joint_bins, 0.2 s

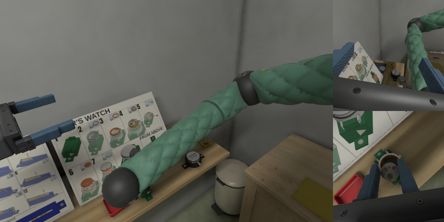R joints 67 7 -104 108 -152 108 125, 603 159 74, 62 -26 -74, -38 -92 0, 30. L joints 4 34 16 131 -72 69 -51, 579 289 412, 33 -94 -7, -93 -31 -20, 110. Torso joints 840. Camera 162 190 588, 81 -30 -51, -41 -91 -11

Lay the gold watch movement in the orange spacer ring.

136 128 118 124 135 117 135 59 128 128 128 128 128 128 128 255 128
